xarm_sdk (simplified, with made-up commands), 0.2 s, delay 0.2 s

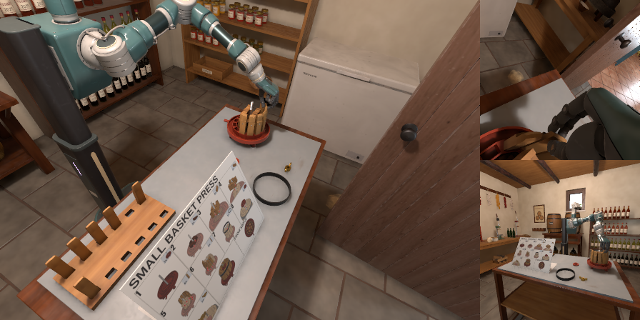R 440 -576 988, -1 0 -100, 44 -90 0, 6, tips 15 35 125, 25 54 126, 6 56 125, -10 43 56, -22 42 51. Base. Camera -419 -841 1549, 64 27 -72, 46 -88 8
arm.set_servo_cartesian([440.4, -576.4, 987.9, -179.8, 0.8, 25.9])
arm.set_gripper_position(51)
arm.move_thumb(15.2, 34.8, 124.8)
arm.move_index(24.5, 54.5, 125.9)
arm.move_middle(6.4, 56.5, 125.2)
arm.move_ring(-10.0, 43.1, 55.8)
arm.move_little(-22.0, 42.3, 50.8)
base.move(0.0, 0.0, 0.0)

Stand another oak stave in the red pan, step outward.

arm.set_servo_cartesian([440.2, -576.9, 973.3, -180.2, 0.8, 25.9])
arm.set_gripper_position(90)
arm.move_thumb(15.4, 31.8, 125.0)
arm.move_index(24.0, 57.4, 126.0)
arm.move_middle(6.6, 59.2, 125.3)
arm.move_ring(-10.3, 42.5, 56.0)
arm.move_little(-21.4, 41.9, 51.1)
base.move(0.1, 0.0, 0.0)
